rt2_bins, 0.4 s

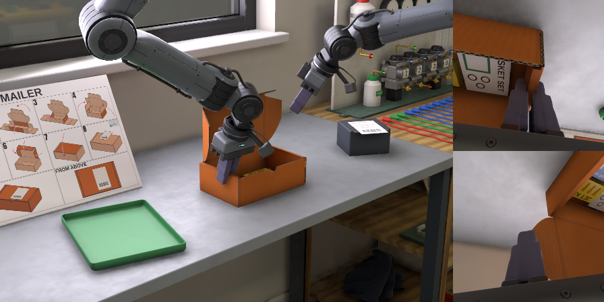R 381 -158 170, 42 33 -85, -72 69 -9, 0. L 266 107 63, 33 8 -94, -23 97 0, 9. Base. Camera -1128 787 659, 85 -42 -32, -44 -90 -1

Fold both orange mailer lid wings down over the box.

0 139 122 118 128 121 142 254 128 128 128 128 128 128 237 128 128 128
